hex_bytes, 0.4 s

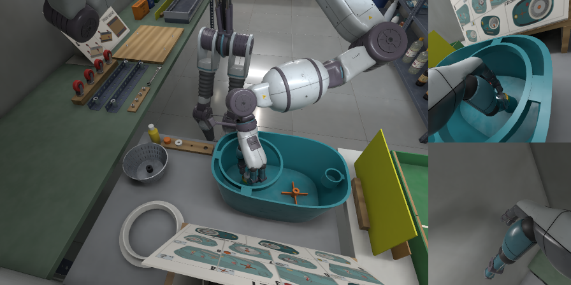R -292 -30 386, 30 43 -85, -92 -11 -37, 119, tips 21 -14 152, 30 130 154, 6 130 155. L 98 666 397, -2 100 -2, -46 0 89, 18, tips 29 -39 153, 27 -81 154, 4 -74 155. Camera 749, -2 78 63, 100 2 0

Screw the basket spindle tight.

800800800800800800000800800800800800800800800800800800800800800800F5878D7F98028598507FA86B7CB7FD
